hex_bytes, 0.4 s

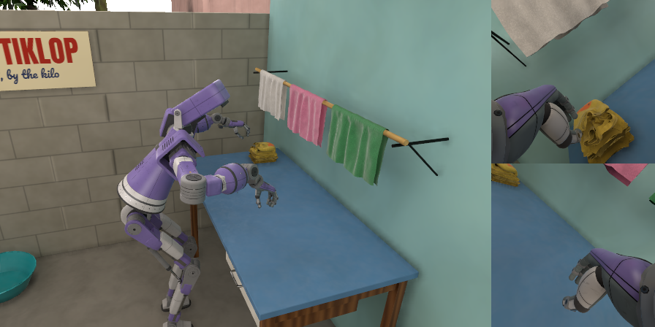R 107 861 1442, 0 100 -1, 85 1 53, 34, tips 15 23 125, 21 71 126, 4 72 126, -13 72 122. L 15 838 2271, 47 88 8, -87 48 -14, 22, tips 15 -30 123, 21 -65 124, 4 -68 124, -13 -70 121. Base. Camera 1804, 1 42 91, 100 -3 0

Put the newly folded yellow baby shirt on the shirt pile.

800800800800800800A528008008008008008008008008008008008008B084C89DA407A7761AC97F38B383680078E8268007CE81A800800800800800800
